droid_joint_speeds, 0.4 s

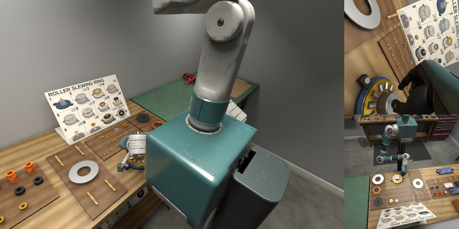R joints 23 27 -61 128 -14 -110 36, 406 -82 101, 8 -48 -87, 99 16 1, 11, tips 16 29 124, 16 65 125, 6 44 70, -10 40 64, -21 40 57. Torso joints 819. Base. Camera -78 294 757, 49 -66 -57, -75 -65 11

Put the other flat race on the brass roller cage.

[0.00, 0.00, 0.00, 0.01, 0.00, -0.01, 0.00, 0.71, -0.002, -0.038, 0.007, -0.003, 0.046, 0.006, 0.002, 0.000, 0.006, 0.000, 0.000, 0.000, 0.000, 0.000, 0.000, 0.000, 0.000, 0.000, 0.000]
